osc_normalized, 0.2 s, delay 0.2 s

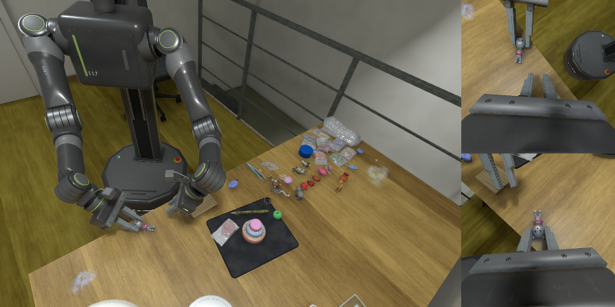R 657 178 766, 10 70 -71, 99 -15 0, 25. L 617 285 805, -5 -56 -83, -99 10 0, 19. Camera 1056 397 1510, -70 8 -71, 2 100 9

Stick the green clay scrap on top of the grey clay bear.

[0.000, 0.000, 0.000, 0.000, 0.000, 0.000, 0.60, -0.212, 0.201, -0.002, 0.054, -0.003, 0.069, 0.66]
